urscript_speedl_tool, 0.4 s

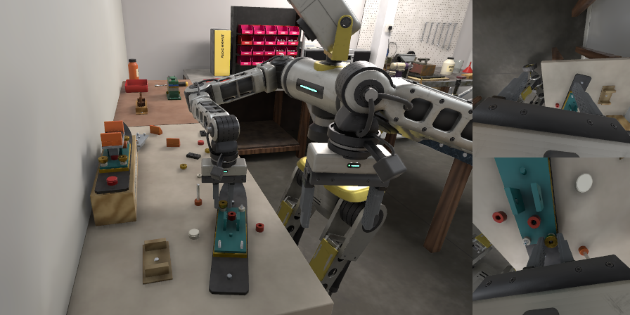R -19 469 717, 0 100 0, -100 0 -8, 24. L 169 297 417, 0 100 0, -100 0 1, 88. Base. Camera 514, 1 42 91, 100 -3 0

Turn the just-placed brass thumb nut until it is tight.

speedl(in_tool([-0.001, -0.001, 0.008, 0.00, -0.02, 2.26]), a=5) # right
rq_move(255) # right
speedl(in_tool([0.000, 0.000, 0.000, 0.00, 0.00, 0.00]), a=5) # left
rq_move(51) # left
set_base([0.000, 0.000, 0.000])
